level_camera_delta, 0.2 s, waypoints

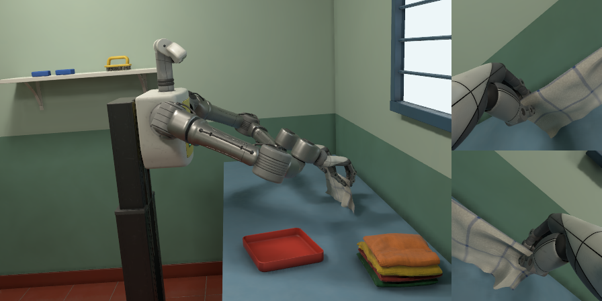R 436 541 1675, 34 94 5, 93 -35 15, 0, tips 18 46 133, 25 61 135, 6 61 134, -11 56 132. L 406 542 1885, 34 94 5, -93 34 -13, 0, tips 18 -45 133, 25 -60 135, 6 -61 135, -11 -56 131. Base. Camera 1482, -2 22 98, 100 7 0

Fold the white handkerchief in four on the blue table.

R484514497500500500500t500506498i498496499m500498499r500500500 L484513499500500500500t500494498i499504499m500503499r500499500 B500500500
